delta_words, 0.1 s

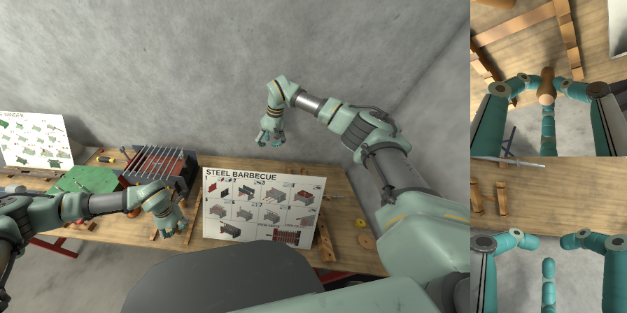R 144 473 532, -1 100 0, -87 -1 48, 30, tips 0 -21 132, 20 12 132, -20 12 132. L -230 649 240, 0 100 0, 100 0 7, 17, tips 0 14 145, 16 -9 145, -15 -9 145. Base. Camera 1522, 0 72 69, 100 0 0

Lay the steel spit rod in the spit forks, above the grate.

R right 33 down 8 near 18 tipnear 2 cw 1 close 2t500499500i500499500m501500500 L up 13 open 15t500469477i461523463m539523463 B500500500
